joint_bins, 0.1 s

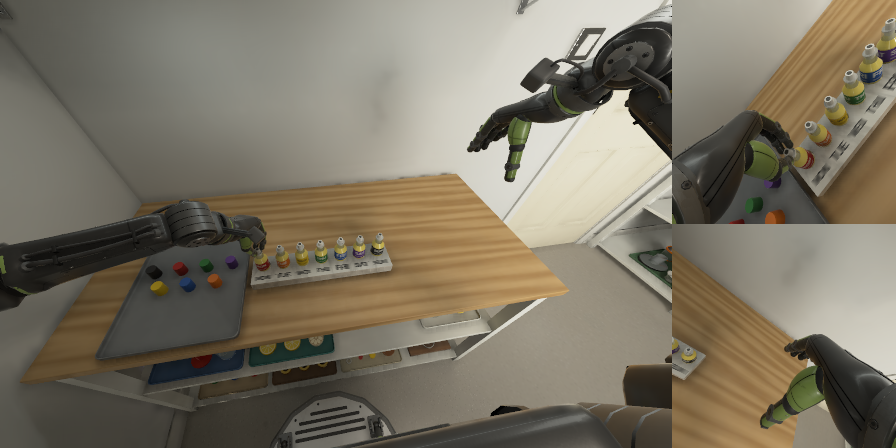R joints 100 75 -68 103 -97 87 -153, 468 -392 1120, 0 0 -100, 100 0 0, 96, tips 15 -12 123, 21 106 124, 4 106 125, -13 107 122, -28 104 102. L joints 85 49 -95 114 53 -59 56, 496 139 891, 0 0 -100, -94 34 0, 8, tips 14 -36 124, 24 -59 125, 6 -58 124, -10 -43 56, -22 -42 51. Torso joints 386. Base. Camera 103 -13 1356, 69 -11 -71, -15 -99 0

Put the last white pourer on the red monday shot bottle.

127 129 127 129 128 126 128 255 128 128 128 128 128 128 128 128 128 128 128 128 128 128 128 133 129 128 129 133 127 126 50 129 131 128 128 126 128 128 126 128 128 128 131 127 128 131 130 128 128 128
